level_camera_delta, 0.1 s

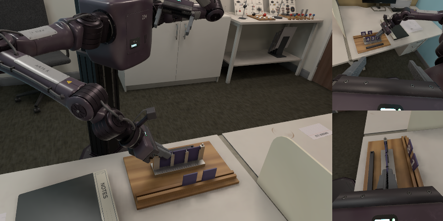R 28 496 532, 71 66 25, 32 1 -95, 3. L 34 221 913, -21 61 -76, -98 -13 17, 110. Base. Camera 575, 3 54 84, 100 -6 0

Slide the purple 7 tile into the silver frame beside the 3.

R500500500500500500537 L500500500 B500500500
